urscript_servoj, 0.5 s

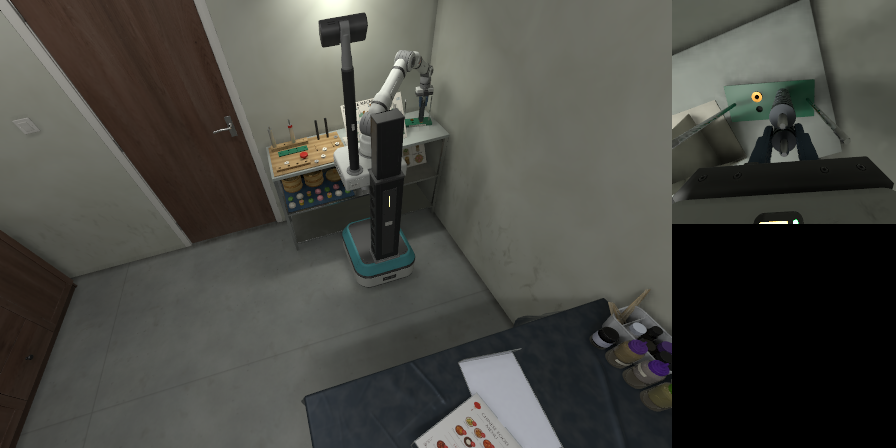R joints 51 56 69 0 56 -36, 491 -525 951, 0 0 -100, -25 -97 1, 29. Torso joints 589. Base. Camera -1321 483 2014, 66 -10 -74, -26 -96 -11
servoj([0.8816, 0.9737, 1.1967, -0.0080, 0.9702, -0.6287])
rq_move(187)
set_torso([0.589])
set_base([0.000, 0.000, 0.0000])

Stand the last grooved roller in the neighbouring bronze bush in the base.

servoj([0.8821, 0.9749, 1.1978, -0.0063, 0.9672, -0.6302])
rq_move(152)
